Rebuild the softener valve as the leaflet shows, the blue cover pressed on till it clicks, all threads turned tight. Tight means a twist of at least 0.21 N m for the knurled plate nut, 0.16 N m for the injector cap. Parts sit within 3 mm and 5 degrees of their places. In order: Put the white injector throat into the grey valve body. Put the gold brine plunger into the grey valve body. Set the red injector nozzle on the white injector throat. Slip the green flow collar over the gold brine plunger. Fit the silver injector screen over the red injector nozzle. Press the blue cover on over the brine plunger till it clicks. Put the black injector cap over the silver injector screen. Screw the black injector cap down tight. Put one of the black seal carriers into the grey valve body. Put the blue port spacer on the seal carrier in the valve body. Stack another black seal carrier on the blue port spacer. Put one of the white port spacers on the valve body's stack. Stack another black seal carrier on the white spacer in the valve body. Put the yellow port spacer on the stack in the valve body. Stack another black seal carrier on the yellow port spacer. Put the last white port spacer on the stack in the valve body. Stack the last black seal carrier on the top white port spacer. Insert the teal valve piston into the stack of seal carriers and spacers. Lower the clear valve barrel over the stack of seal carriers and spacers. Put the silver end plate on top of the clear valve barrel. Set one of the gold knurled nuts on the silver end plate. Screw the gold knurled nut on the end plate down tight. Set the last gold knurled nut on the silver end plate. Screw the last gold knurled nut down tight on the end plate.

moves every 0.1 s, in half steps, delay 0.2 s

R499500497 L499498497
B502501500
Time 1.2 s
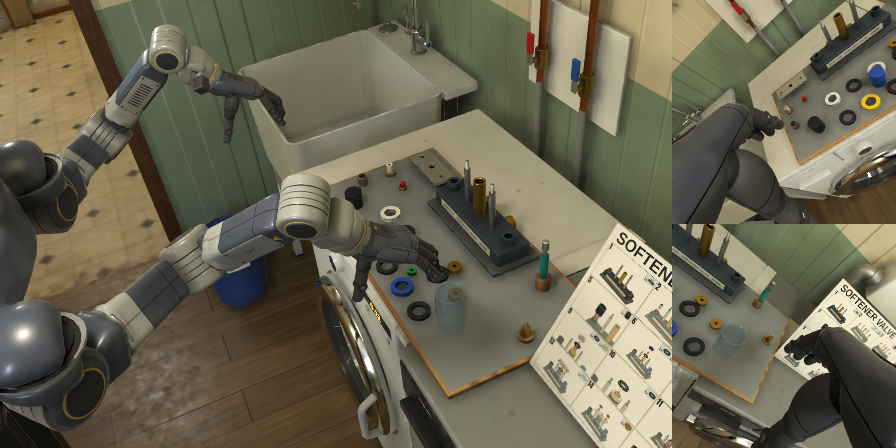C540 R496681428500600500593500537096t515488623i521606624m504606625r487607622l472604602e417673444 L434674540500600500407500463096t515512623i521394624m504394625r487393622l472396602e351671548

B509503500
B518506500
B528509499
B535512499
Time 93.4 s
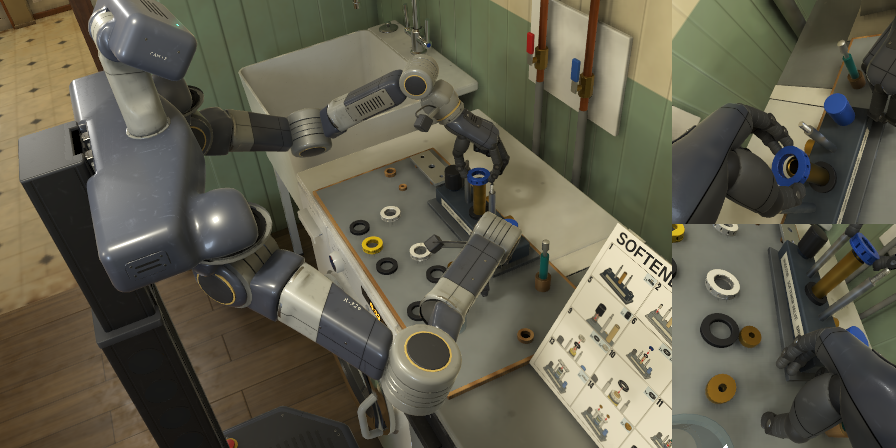C540 R539736477500600500516500599050t515514625i524580626m506580626r490540566l478539559e501678383 L545706521500600500405500533040t515481624i524426625m506426625r490457556l478458551e458691557

hold
hold
L496498500
hold
hold
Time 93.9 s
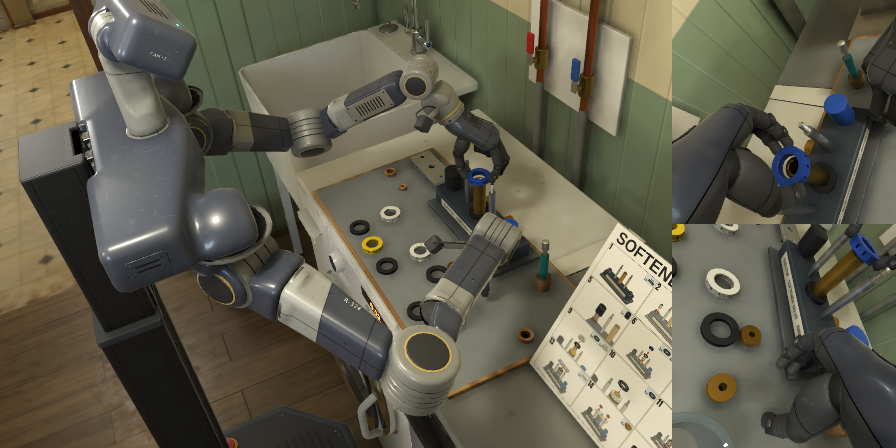C540 R539736477500600500516500599050t515514625i524580626m506580626r490540566l478539559e500679383 L545706521500600500405500533040t515481624i524426625m506426625r490457556l478458551e458691557

R497498501
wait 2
L500500500
L500502500
L500506500
L497512501
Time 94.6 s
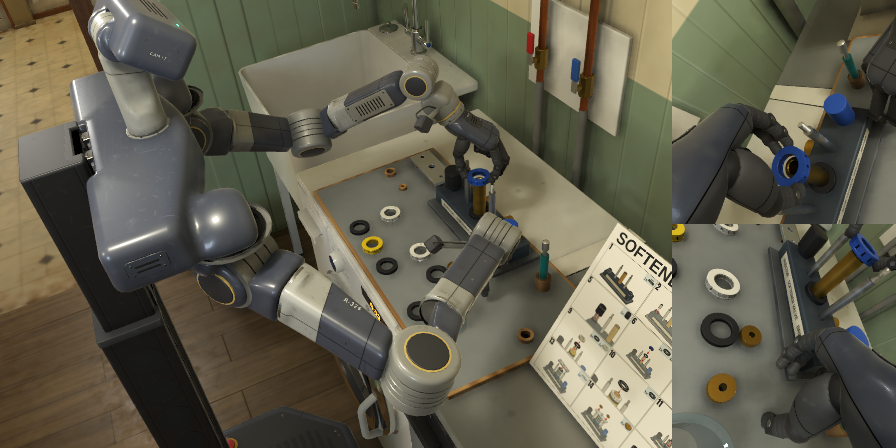C540 R539736477500600500516500599050t515514625i524580626m506580626r490540566l478539559e500679383 L545706521500600500405500533040t515481624i524426625m506426625r490457556l478458551e458692557

L497514501
L497508501
hold
L496500500
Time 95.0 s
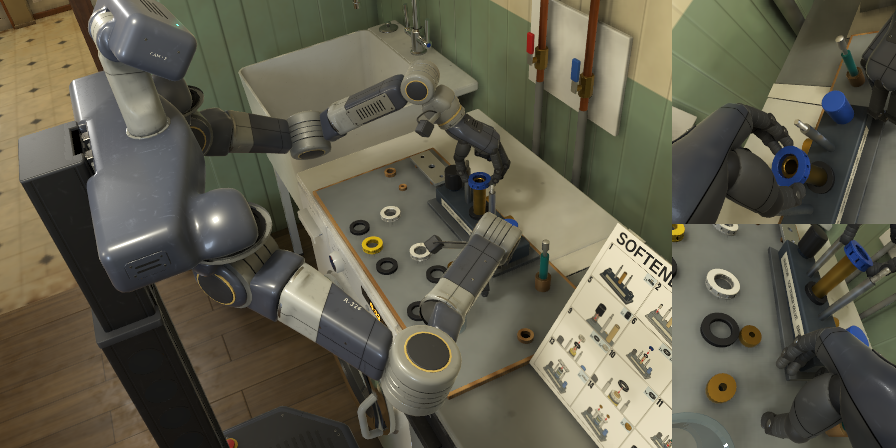C540 R539736477500600500516500599050t515514625i524580626m506580626r490540566l478539559e501679383 L545709521500600500405500533040t515481624i524426625m506426625r490457556l478458551e457693557

hold
hold
R485490508 L497518501
R470484518500502500500 L498540499
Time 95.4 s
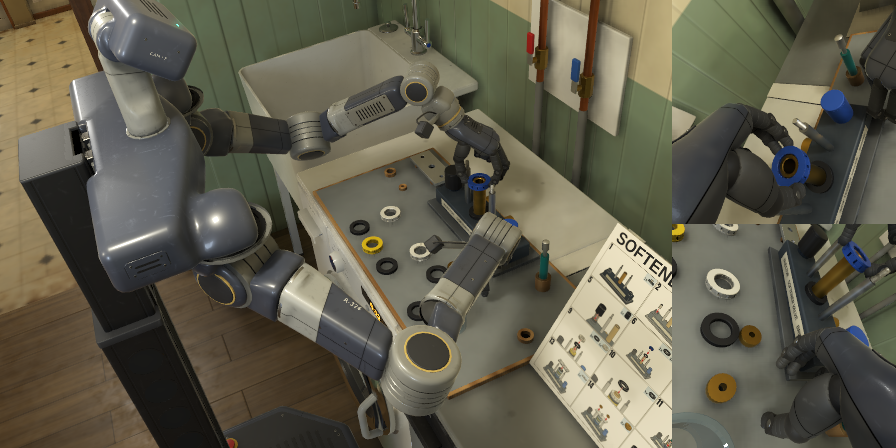C540 R539736477500600500516500599050t515514625i524580626m506580626r490540566l478539559e501679383 L545709521500600500405500533040t515481624i524426625m506426625r490457556l478458551e457693557

R450486531500506500500 L497556501
R437494539500508500500e511484510 L497562501
R431498543501510498500 L497558501
R431502541501510498500 L497544501t500493499i500503500m500503500
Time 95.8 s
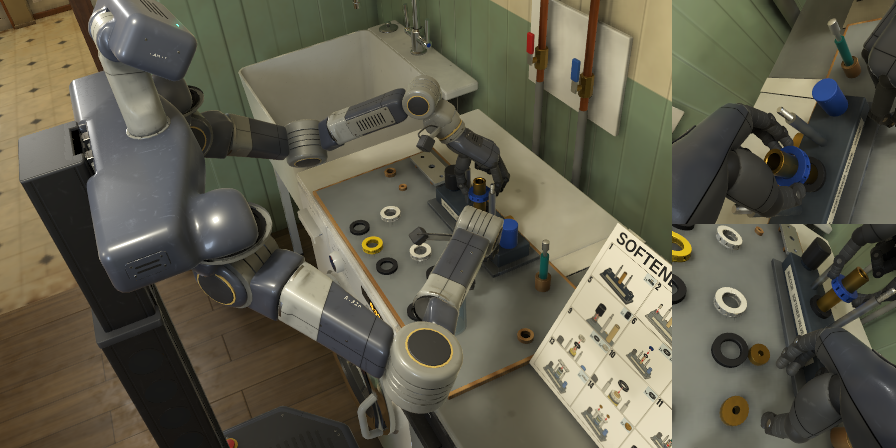C540 R532734481500600500518500598050t515514625i524580626m506580626r490540566l478539559e501677383 L545718521500600500405500533040t515481624i524426625m506426625r490457556l478458551e455697556

R445508532500506500500 L497524501t500498500i500501500m500501500
R464512522 L497508501t500501500i500499500m500499500
R481508510 Lt500502500i500498500m500498500
L498494499t500503500i500497500m500497500
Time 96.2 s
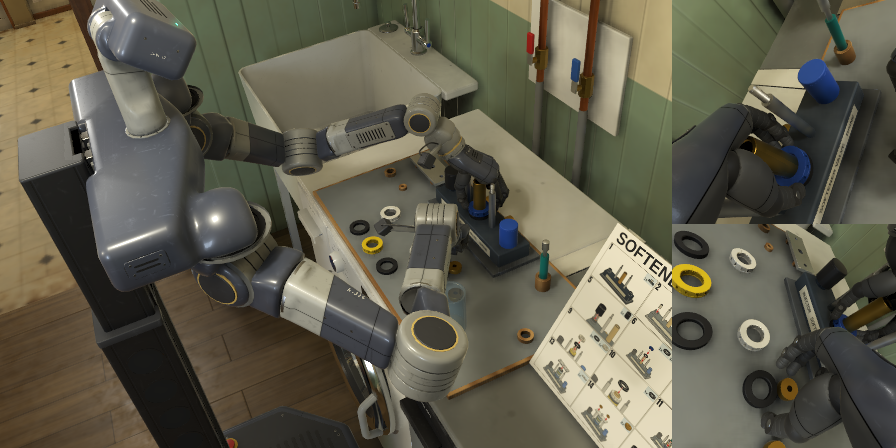C540 R520735489501600500524500597050t515514625i524580626m506580626r490540566l478539559e503676386 L545727521500600500405500533040t515481624i524426626m506425626r490457556l478458551e452702555

L498474499t500503500i500497500m500497500
L498448499t500503500r500501502l500501501e515474510
L497422501r500502504l500501502e523460512
L497404501i500499500r500503505l501502506e528452510
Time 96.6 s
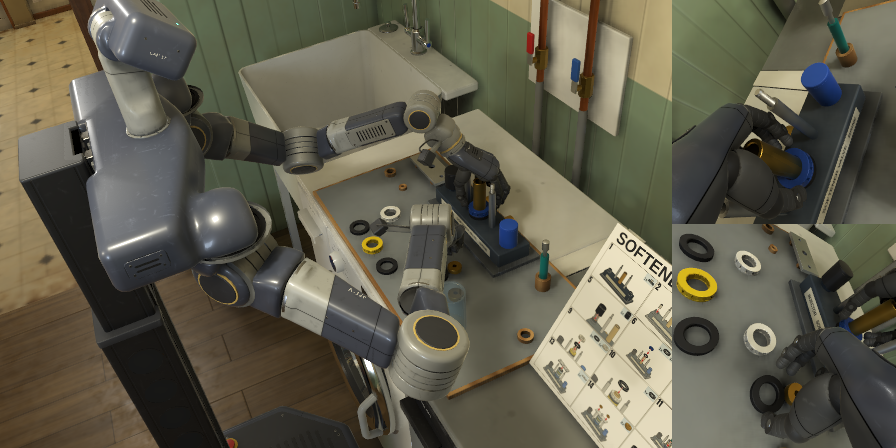C540 R518736490500600500524500597050t515514625i524580626m506580626r490540566l478539559e504677387 L545723521500600500405500533047t515484625i524423625m506422626r490457556l478458551e453701555

L493396501r500501506l501501503e529448508
R497500501 L484404505t500501500i500498500m500499500l501502505e520454510
L454446519r500499503l500501504e489490521
L422496534r500500502l501501503e455532535
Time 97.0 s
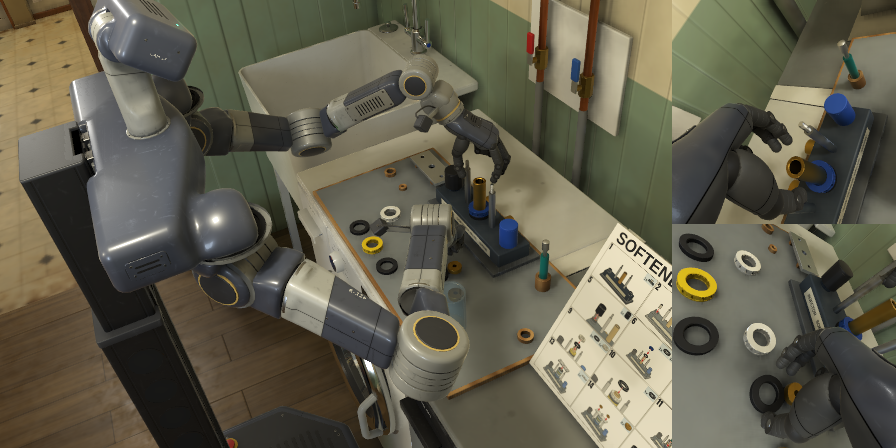C540 R518736490500600500524500597050t515514625i524580626m506580626r490540566l478539559e504677387 L544703521500600500405500533049t515485625i524421625m506421626r490460562l478460555e458691558

L406524542r500500502l500500502
L404532543
L405534541r500501501
L406536539
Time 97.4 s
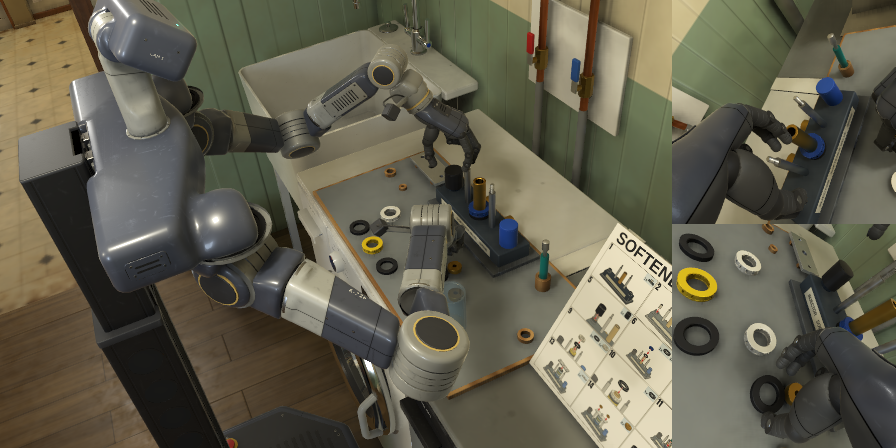C540 R518736490500600500524500597050t515514625i524580626m506580626r490540566l478539559e504677387 L529702528501600500405500532051t515486625i524420625m506420626r490459565l479461559e450695564

L407534540499500502500
L410536539
L419550535
L433566529
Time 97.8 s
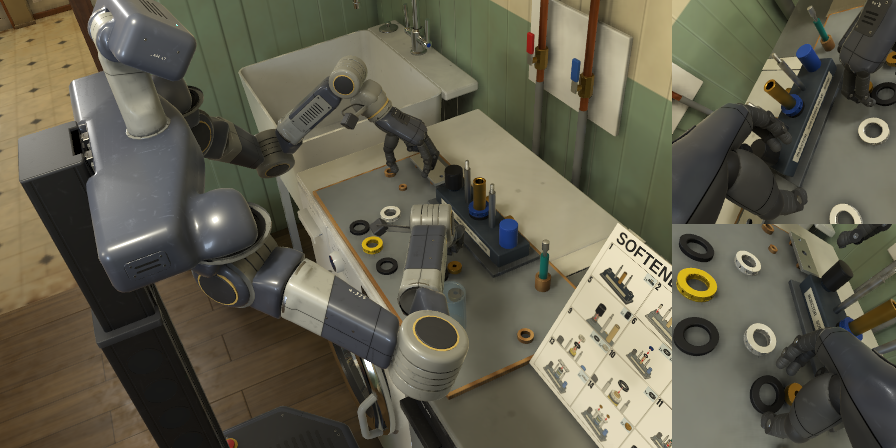C540 R518736490500600500524500597050t515514625i524580626m506580626r490540566l478539559e504677387 L509709537501600500405501532051t515486625i524420625m506420626r490460566l478461560e433708567

L460584516e427550458
L487592504
L498580499
L499558497
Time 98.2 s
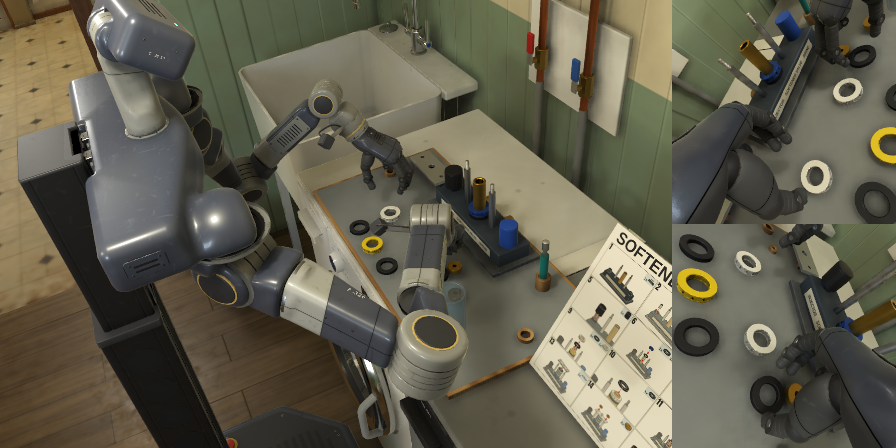C540 R518736490500600500524500597050t515514625i524580626m506580626r490540566l478539559e504677387 L497725542500600500405500532051t515486625i524420625m506420626r490460566l478461560e415720560

L498530499
R498498499
L497500501
hold
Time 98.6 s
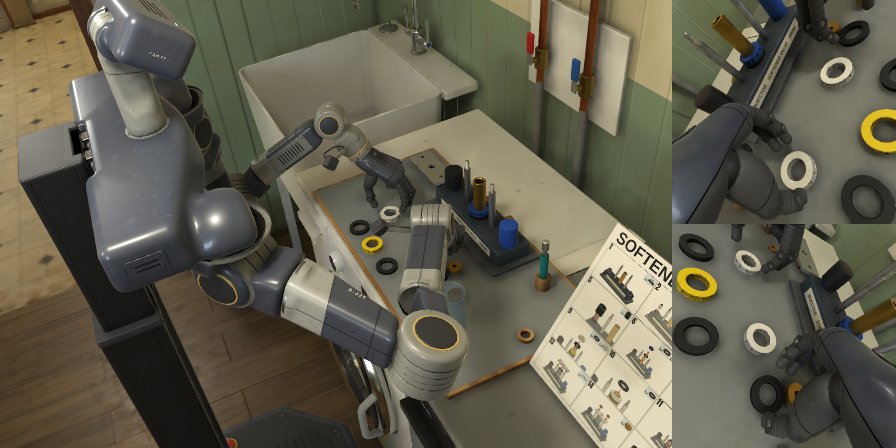C540 R518736490500600500524500597050t515514625i524580626m506580626r490540566l478539559e504677387 L498735542500600500405500532051t515486625i524420625m506420626r490460566l478461560e409725552

R498500499
R498512499
R498524499e499508502
R498524499
R498518499t500505500i500496500m500495500
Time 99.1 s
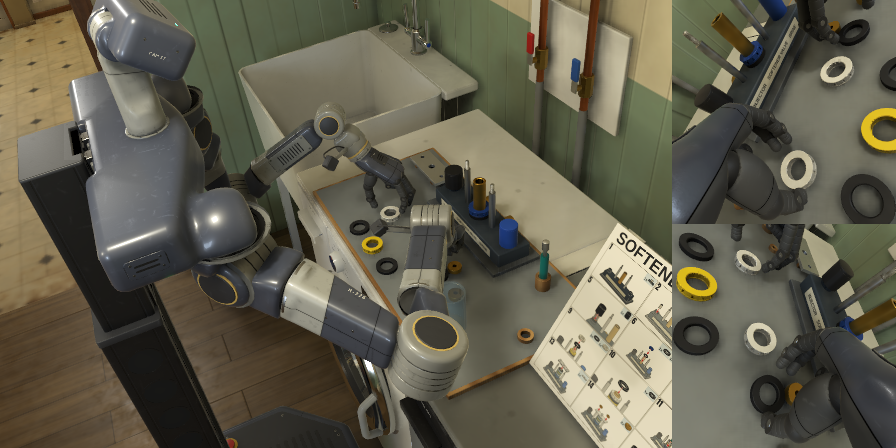C540 R518737490500600500524500597050t515514625i524580626m506580626r490540566l478539559e504678387 L497736542500600500405500532051t515486625i524420625m506420626r490460566l478461560e409726552

R498510499i500495500 L498498499
Rt500505500i500495500m500495500
R498502499t500506500i500494500m500495500
Ri500494500m500495500
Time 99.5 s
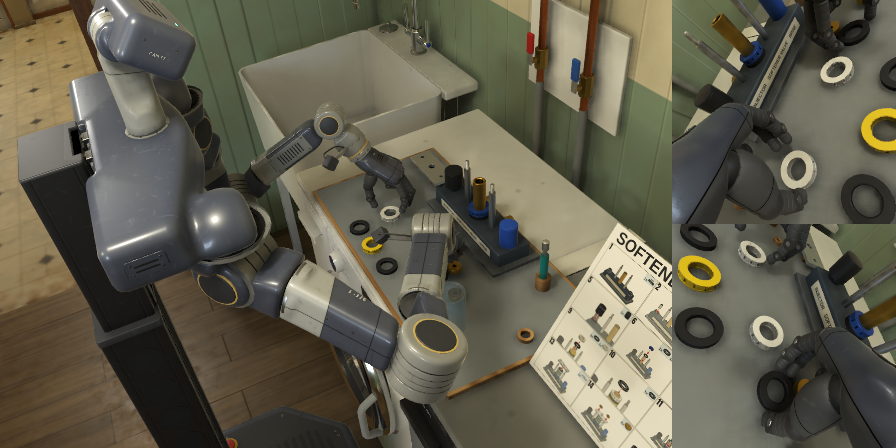C540 R518741490500600500524500597045t515516625i524577626m506576626r490540566l478539559e503679388 L497735542500600500405500532051t515486625i524420625m506420626r490460566l478461560e409726552

Rt500502500i500494500m500494500
Rt501505499i500498499m500499499
R498504499t501506499m500499499r500501498l501501498
Rr500500497
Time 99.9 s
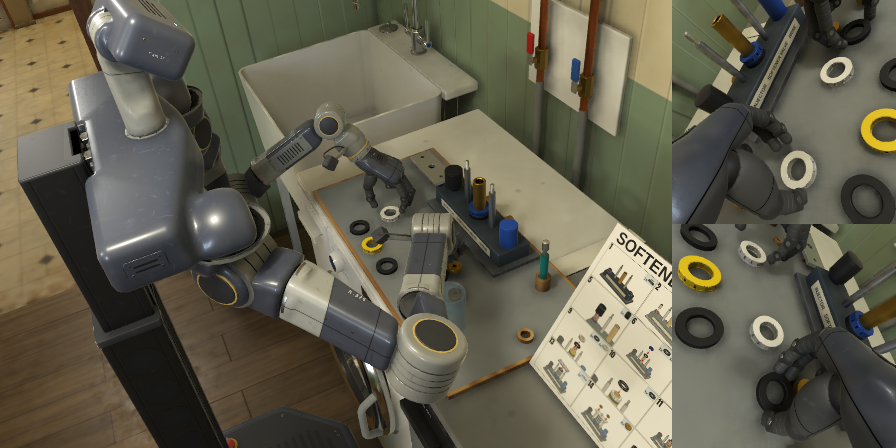C540 R518741490500600500524500597041t515515625i524571626m506572626r490540566l478539559e503679388 L497735542500600500405500532051t515486625i524420625m506420626r490460566l478461560e409725552

R498506499t501507499l501500497
R498502499r500500498l500500498
R498482499
R497452501
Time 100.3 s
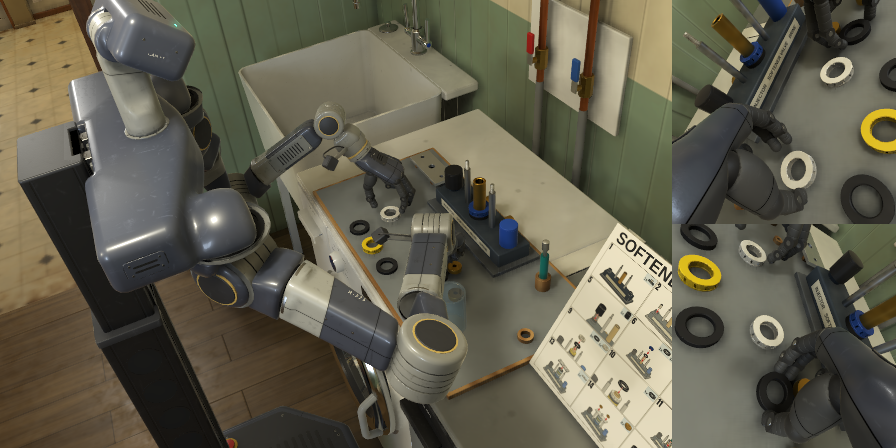C540 R518741490500600500524500597041t515516625i524572625m506572625r490540563l479539557e503679388 L497735542500600500405500532051t515486625i524420625m506420626r490460566l478461560e409725552

R497418501e510454494
R497400501e513442497
R504396509500504500500e515446510
R518404523500506500500e519452524
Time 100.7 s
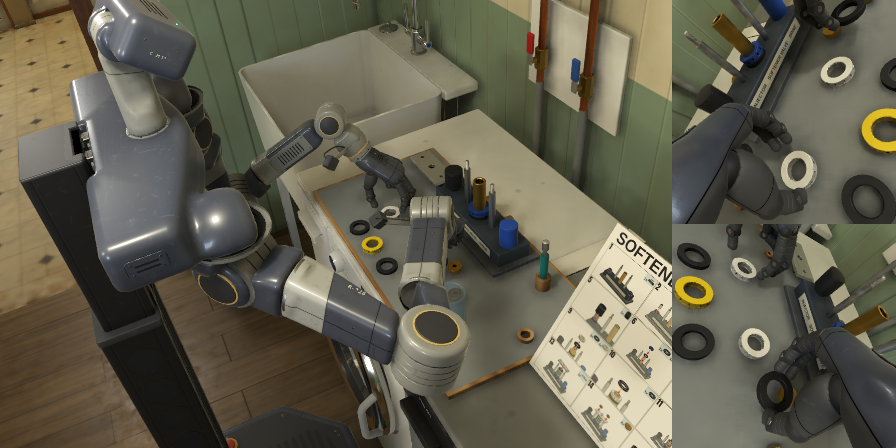C540 R518729490500600500524500597040t515517624i524573625m506573625r490540562l478540556e504674387 L498735542500600500405500532051t515486625i524420625m506420626r490460566l478461560e409726552

R540428545500510500500e528460550
R557452568500516500500e533472576
R565466579500520500500e532472586
R568468578500520500500
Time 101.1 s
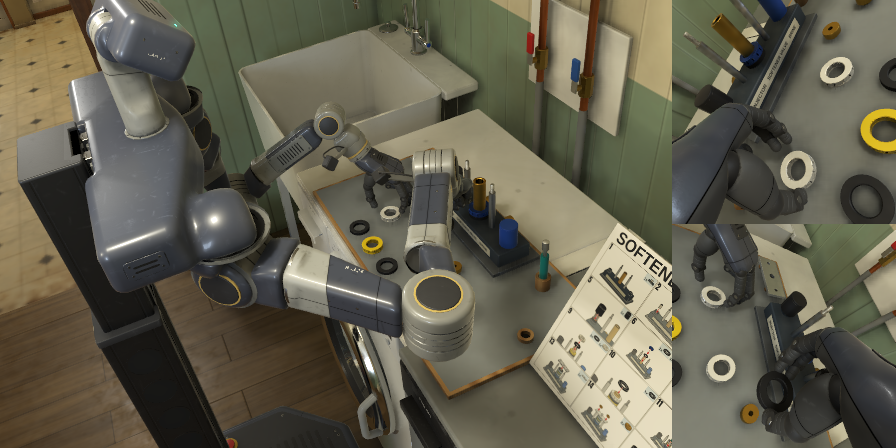C540 R524711497500600500530500595040t515517624i524573625m506573625r490540562l478540556e509663392 L497735542500600500405500532051t515486625i524420625m506420626r490460566l478461560e409726552

R566468577500520500500
R562470572501518498500
R547494553501514498500e506492566
R529516531501508498500
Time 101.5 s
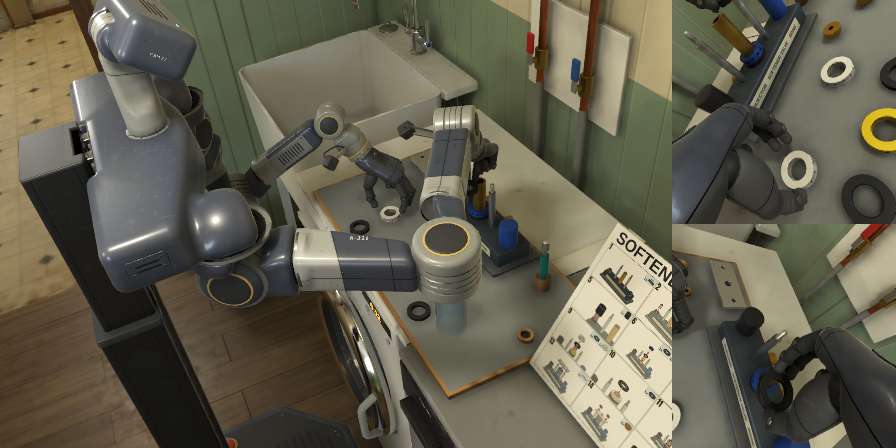C540 R539704514499600500544501590040t515517624i524573625m506573625r490540562l478540556e514658411 L497735542500600500405500532051t515486625i524420625m506420626r490460566l478461560e409726553

R512516511501504498500
hold
R499500497
hold
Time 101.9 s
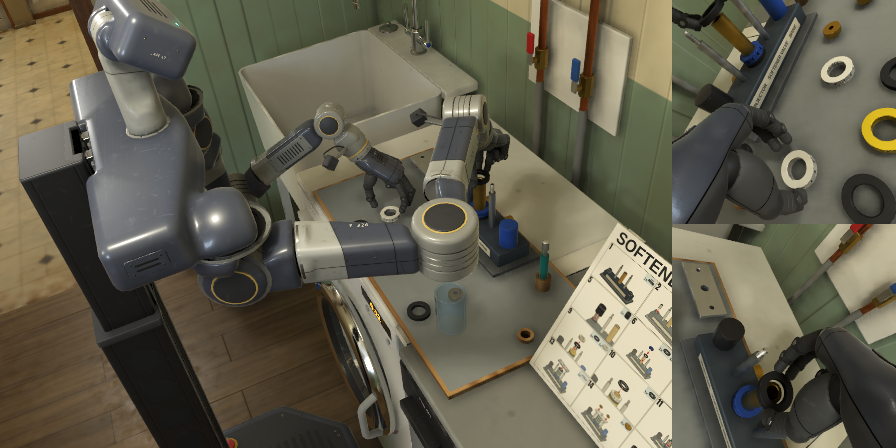C540 R545706521500600500548500587040t515517624i524573625m506573625r490540562l478540556e515658421 L497735542500600500405500532051t515486625i524420625m506420626r490460566l478461560e409726552

Rt499505500r500501499
R500502500498500499500
R500506500
R498508499498500499500
R498510499
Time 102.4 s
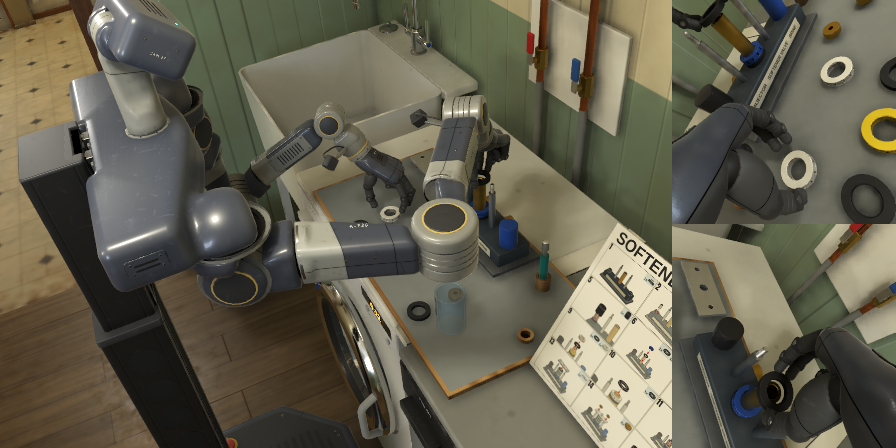C540 R545706521500600499548500587040t514517625i524573625m506573625r490541562l478540556e515658421 L497735542500600500405500532051t515486625i524420625m506420626r490460566l478461560e409726552

R498512499
R498512499
hold
R498500499t501505499m500497499
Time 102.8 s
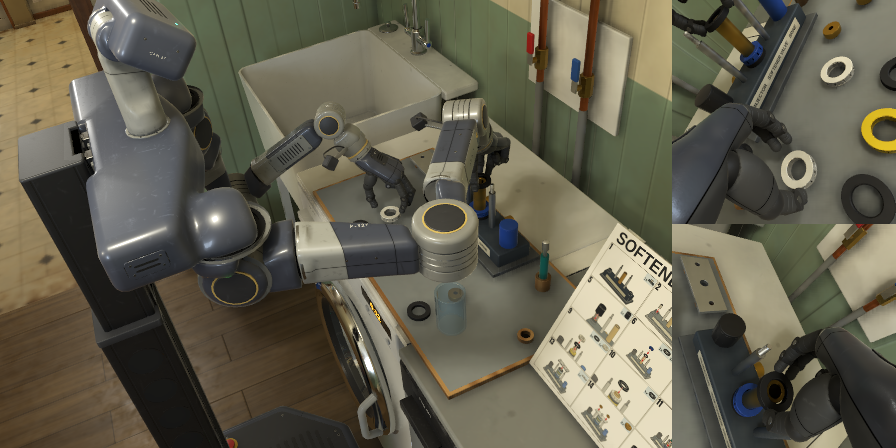C540 R545709521500600499548501587040t514517625i524573625m506573625r490541562l479540556e515659422 L497735542500600500405500532051t515486625i524420625m506420626r490460566l478461560e409726552

hold
hold
hold
hold
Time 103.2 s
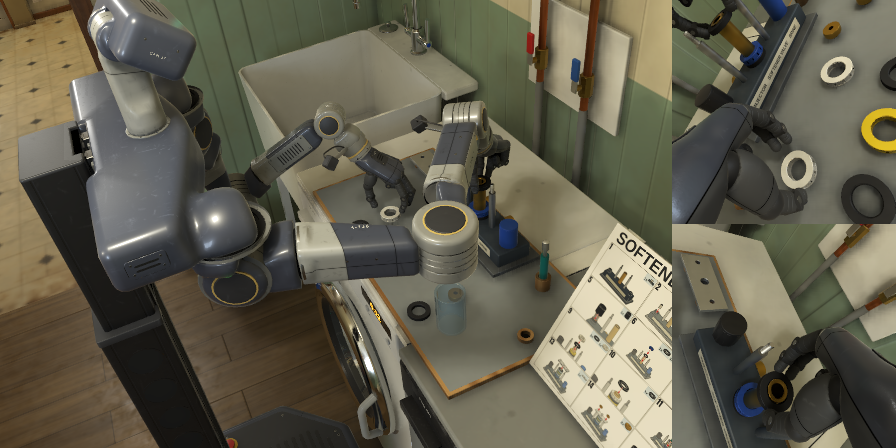C540 R545710521500600499548501587040t514517625i524573625m506573625r490541561l479540556e515660422 L497735542500600500405500532051t515486625i524420625m506420626r490460566l478461560e409726552

R497498496
hold
hold
hold
R499514497t501508499i499496500m500496499r500500499l500501499 L500514500
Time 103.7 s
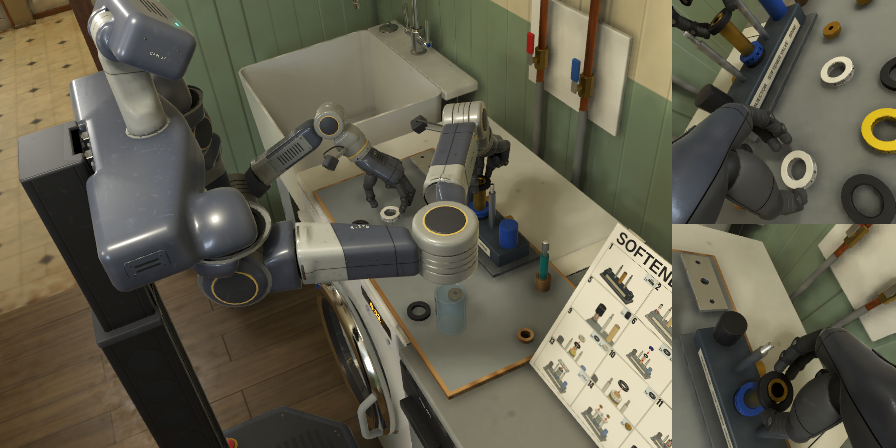C540 R545709521500600499548501587040t515517624i524573625m506573625r490541562l479540556e515660422 L497735542500600500405500532051t515486625i524420625m506420626r490460566l478461560e409726552

R499532497t501510499i499495500m500495499r500501497l501501498 L500526500t500496500i500504500m500505500
R498548499t501509499m500496499l501501498 L498526499t500495500i500505500
R498554499t500507499i499496499l500501498e498524504 L498520499t500495500i500505500m500505500
R496548498e499518506 L498512499t500495500i500505500m500505500
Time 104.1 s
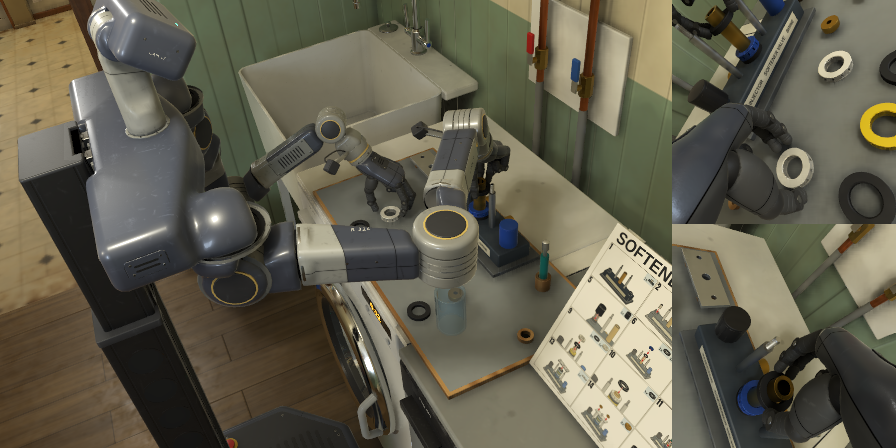C540 R545714521500600499548501587039t515518624i524573626m506573625r490542560l479540555e515661422 L498739542500600500405500532047t515485625i524422625m506423626r490460566l478461560e408726551

R499536497t500505499i500497499m500497499 Lt500499500i500505500m500505500
R499520497t500502500i500499500m500499500l501500500 L498500499t500501500i500501500m500506500
R498508499t500499500i500501500m500501500l501499501 Lt500498499i499501499m500501499
Rt500498500i500502500m500502500 Lt500492499i499503499m500502499r500500499l501500499
